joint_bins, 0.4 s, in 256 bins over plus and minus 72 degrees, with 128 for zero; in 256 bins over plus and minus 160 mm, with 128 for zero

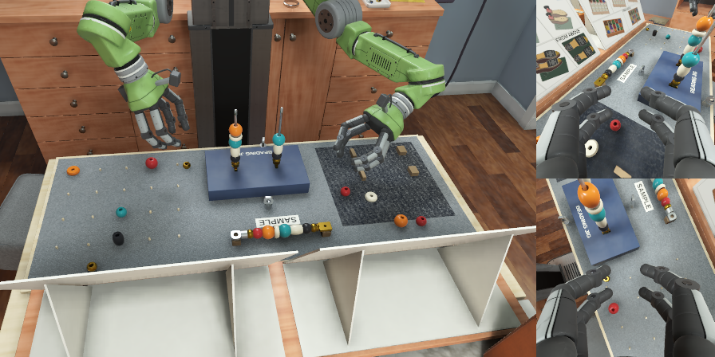R joints 12 -19 86 45 76 -135 66, 521 -185 162, 15 40 -91, 94 -34 0, 39, tips 18 -27 147, 18 28 147, -18 27 147, -18 -27 146. L joints 26 -7 62 37 95 -109 38, 582 202 119, 41 -76 -50, -88 -47 1, 39, tips 18 27 147, 18 -27 147, -18 -27 147, -18 27 147. Torso joints 799. Base. Camera 1249 -132 757, -69 16 -71, 16 99 6

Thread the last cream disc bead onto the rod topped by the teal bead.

128 128 128 128 128 128 128 78 128 128 128 128 128 128 128 128 128 128 128 128 135 147 106 117 124 149 111 78 128 128 128 128 128 128 128 128 128 128 128 128 128 128 128 128
